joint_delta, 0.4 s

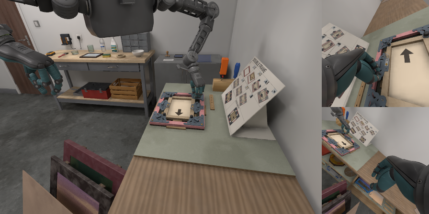R joints 31 111 -48 122 132 -43 -59, 379 -401 1197, 0 0 -100, 57 82 0, 20, tips 15 29 124, 24 65 125, 6 64 125, -10 40 66. L joints 20 79 -83 128 -14 -43 88, 294 278 922, 1 1 -100, -98 21 0, 6, tips 15 -34 124, 24 -56 126, 6 -54 125, -10 -43 57. Torso joints 551. Base. Camera 936 -364 1392, -73 45 -52, 55 84 -5

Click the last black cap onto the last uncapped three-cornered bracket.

R499500501500499500501501t500500500i500500500m500500500r500500499 L434560480486342571612494t501492497i499506498m500502499r500500500 B500500500
